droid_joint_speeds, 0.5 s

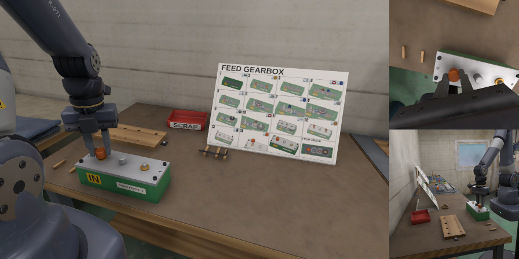R joints -16 17 123 0 40 165, 320 74 95, 0 0 -100, 51 -86 0, 27. Torso joints 542. Base. Camera -19 -273 394, 85 24 -48, 28 -96 2

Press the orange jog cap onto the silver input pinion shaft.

[0.00, 0.00, 0.00, 0.00, 0.00, 0.00, 0.62, 0.000, 0.000, 0.000, 0.000]
